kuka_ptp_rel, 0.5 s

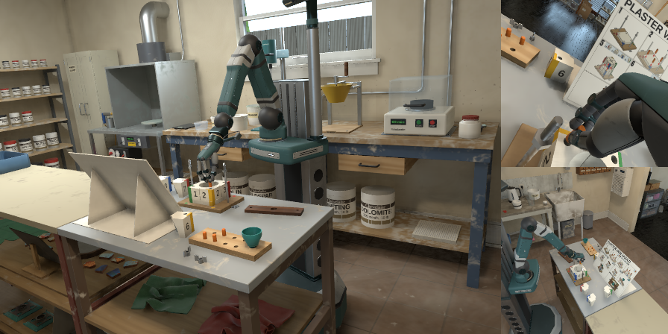R joints -18 15 134 -11 13, 504 170 939, 6 16 -98, 99 14 9, 2, tips 16 39 124, 24 54 125, 6 58 125. Torso joints 612. Base. Camera 1182 1421 1346, -55 -79 -26, -81 59 -8

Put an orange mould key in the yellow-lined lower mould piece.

PTP_REL {A1 -0.16, A2 1.76, A3 1.55, A4 -5.44, A5 -3.91}
GRIP(0.0)
